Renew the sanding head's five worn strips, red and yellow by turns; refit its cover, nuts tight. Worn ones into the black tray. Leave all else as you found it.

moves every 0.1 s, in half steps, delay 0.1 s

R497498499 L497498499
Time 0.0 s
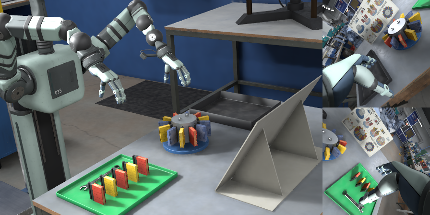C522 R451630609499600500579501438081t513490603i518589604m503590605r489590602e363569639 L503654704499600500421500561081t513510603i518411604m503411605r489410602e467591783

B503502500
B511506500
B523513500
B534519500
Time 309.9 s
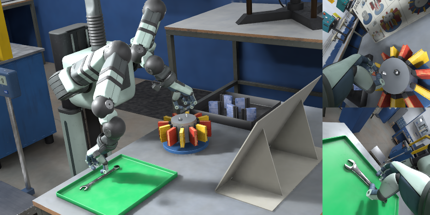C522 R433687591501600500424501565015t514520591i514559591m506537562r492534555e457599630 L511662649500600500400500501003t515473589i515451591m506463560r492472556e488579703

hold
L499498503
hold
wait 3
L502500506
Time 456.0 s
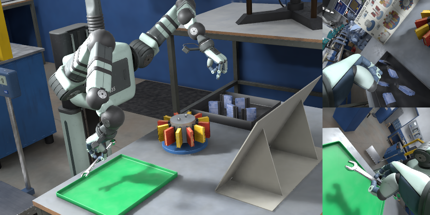C522 R434678591501600509424496565003t514528590i515550593m505538553r492536547e445588626 L546650697500600500423500564000t518463568i515460604m505463563r492467556e521591778

R498550504489500502500e543546511
R499542506488500503500e535538513
R499532503491500501500e524530508
R498526501e514526500
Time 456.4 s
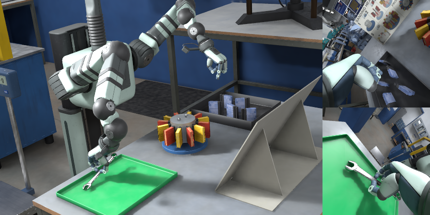C522 R434689591500600501423499564003t514528590i515550593m505538553r492536547e456599628 L546650698500600500423500564000t518463568i515460604m505463563r492467556e521591778

R497522499
R498520501
R498514501
R498510501
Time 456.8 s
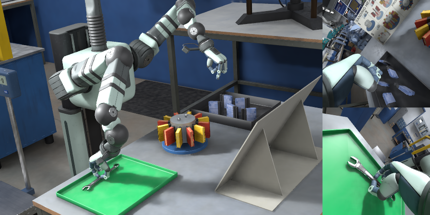C522 R434694591500600500423500564003t514528590i515550593m505538553r492536547e458603628 L546650697500600500423500564000t518463568i515460604m505463563r492467556e521591778

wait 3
Rt501504498i501496499
Rt500501500i500499500
Rt500499500i500501500
hold
Rt500499500i500501500
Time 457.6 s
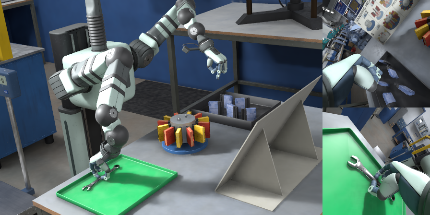C522 R434694591500600500423500564003t515528589i515550593m505538553r492536547e458604627 L546650698500600500423500564000t518463568i515460604m505463563r492467556e521591778

Rt500498500i500502500
Rt500495501i499505500
Rt499491501i498511500m500499504r500499503
Rt499490501i498515499m500500505r500499504
Rt499491500i498517498m500500505r500499504
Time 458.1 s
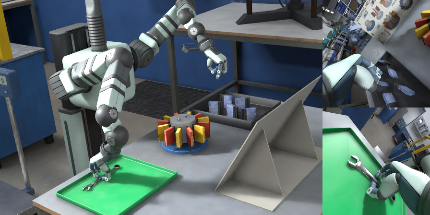C522 R434694591500600500423500564011t514522590i514555592m505537554r492535547e458604627 L546650697500600500423500564000t518463568i515460604m505463563r492467556e521591778

Rt497490501i498516498m500500505r500499505
Rt498494500i499508499m500499504r500499505
Rt500497500i500499501
Rt500499500i500496502
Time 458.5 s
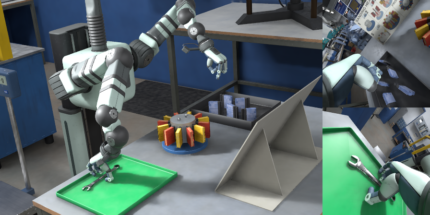C522 R434694591500600500423500564031t512511591i513573590m505537561r492534554e458604627 L546650698500600500423500564000t518463568i515460604m505463563r492467556e521591778

Rt501499500i500496501m500500501
Rt501500500i500497501
hold
Ri500498500
R497498499
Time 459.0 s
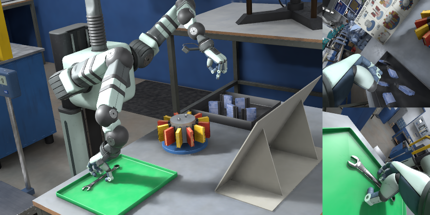C522 R434694591500600500423500564029t513510591i513568591m505536562r492534555e458604627 L546650698500600500423500564000t518463568i515460604m505463563r492467556e521591778

R497490499
R498480501
R498468501i500501500
R498454501500512500500
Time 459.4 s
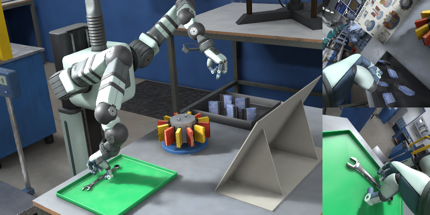C522 R434691591500600500423500564029t513511591i513567591m505536562r492534555e458603628 L546650697500600500423500564000t518463568i515460604m505463563r492467556e521591778

R498440501500544500500
R496432500500576500500
R494426499502594499500
R497422499502600499500
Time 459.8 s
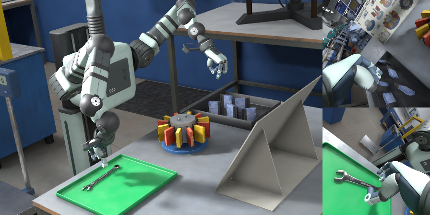C522 R434678591500600500454500589029t513511591i513568591m505536562r492534555e444591622 L546650698500600500423500564000t518463568i515460604m505463563r492467556e521591778

R498422501502602499500
R498428504502594499500
R498444504503572501500
R499464503501548502500
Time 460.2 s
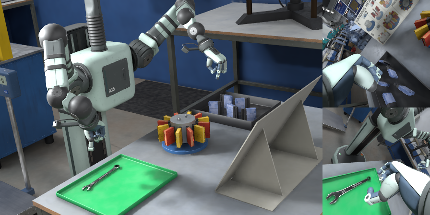C522 R434663591501600500523500597029t513511591i513568591m505536562r492534555e410578616 L545650697500600500423500564000t518463568i515460604m505463563r492467556e521591778

R501484502500522500500
R500496500500506500500
hold
hold
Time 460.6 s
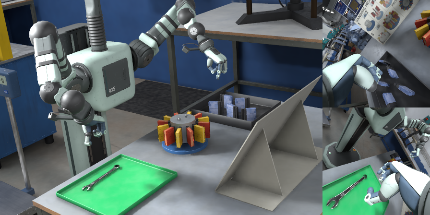C522 R434660591500600500537500593029t513511591i513568591m505536562r492534555e402575618 L546650697500600500423500564000t518463568i515460604m505463563r492467556e521591778

Lt500500501i499498501
Lt499500510i499488503m500500506r500500502
Lt497512529i500471503m499493524r499500517
Lt496535535i501464501m498469539r498487538
Lt496544523i503466498m499450533r497458543
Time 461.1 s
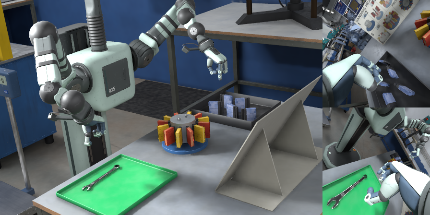C522 R434660591500600500537500593029t513511591i513568591m505536562r492534555e402575618 L546650697500600500423500564004t516468588i514443608m504461580r492468567e521591778

Lt498532508i503478497m499456516r498448527
Lt499517499i503484496m500479502r500462508
Lt500508499m500491500r501483499
Lm500496500r500490498
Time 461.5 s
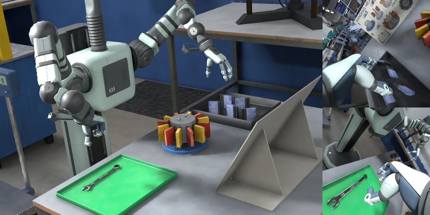C522 R434660591500600500537500593029t513511591i513568591m505536562r492534555e402575618 L546650697500600500423500564080t513507604i517415606m503414605r490417604e521591778

Lr500494499
Li500497499
hold
hold
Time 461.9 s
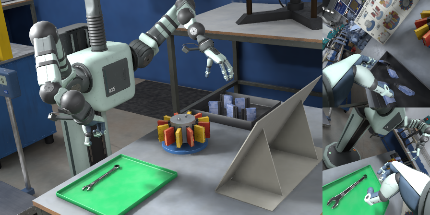C522 R434660591500600500537500593029t513511591i513568591m505536562r492534555e402575618 L546650697500600500423500564081t513510603i518412605m503411605r490410602e521591778

hold
hold
hold
hold
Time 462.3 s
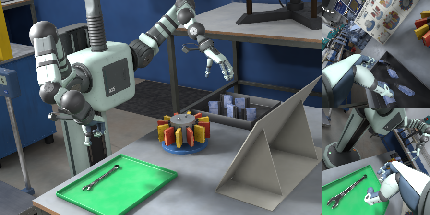C522 R434660591500600500537500593029t513511591i513568591m505536562r492534555e402575618 L546650697500600500423500564081t513510603i518411604m503411605r490410602e521591778

hold
hold
hold
hold
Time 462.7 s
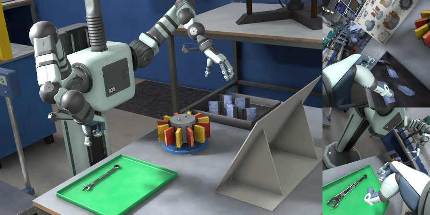C522 R434660591500600500537500593029t513511591i513568591m505536562r492534555e402575618 L546650697500600500423500564081t513510603i518411604m503411605r490410602e521591778

done
